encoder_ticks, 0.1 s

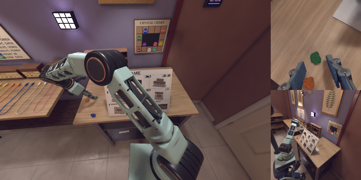R joints -47 50 27 70 -44 75 118, 406 478 60, 30 -22 -93, -59 -81 0, 48. Torso joints 302. Base. Camera -1 137 587, 67 2 -74, 3 -100 0
1518,2614,2356,2842,1551,2898,3391,48,302,0,0,2048

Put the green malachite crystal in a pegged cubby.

1530,2632,2365,2857,1530,2876,3407,48,301,0,0,2048
